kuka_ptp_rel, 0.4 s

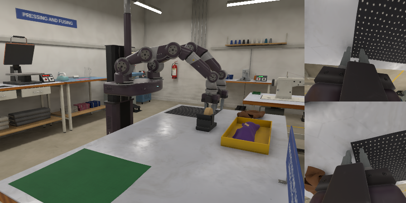R joints -20 64 4 62 1 51 111, 554 -10 884, -4 0 -100, -100 4 4, 28. L joints 2 54 15 67 1 45 -94, 556 203 885, -3 -1 -100, -100 3 3, 28. Torso joints 741. Base. Camera 909 -1235 1195, -52 84 -19, 85 52 0

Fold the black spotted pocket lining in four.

R: PTP_REL {A1 -0.20, A2 0.53, A3 0.94, A4 0.49, A5 0.00, A6 -1.88, A7 0.19}
R: GRIP(18.7)
L: PTP_REL {A1 0.13, A2 0.33, A3 1.21, A4 0.75, A5 0.12, A6 -2.64, A7 -0.23}
L: GRIP(18.8)
